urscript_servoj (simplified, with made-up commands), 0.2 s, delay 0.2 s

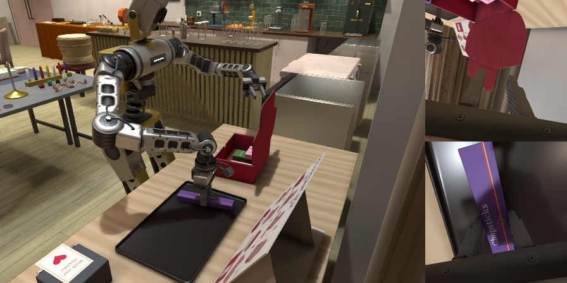R joints 53 54 -71 90 69 -79 30, 448 -306 807, 0 0 -100, 9 -100 0, 36. L joints 16 62 -19 105 122 -42 119, 485 221 1016, 50 -82 -28, 85 52 0, 33. Torso joints 436. Base. Camera 784 -1081 1445, -33 83 -45, 93 38 0
right: servoj([0.9218, 0.9354, -1.2334, 1.5706, 1.1974, -1.3758, 0.5210])
right: rq_move(172)
left: servoj([0.2757, 1.0877, -0.3296, 1.8316, 2.1276, -0.7388, 2.0713])
left: rq_move(178)
set_torso([0.436])
set_base([0.000, 0.000, 0.0000])

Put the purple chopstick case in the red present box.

right: servoj([1.0195, 0.9513, -1.2146, 1.6728, 1.2522, -1.5011, 0.2634])
right: rq_move(179)
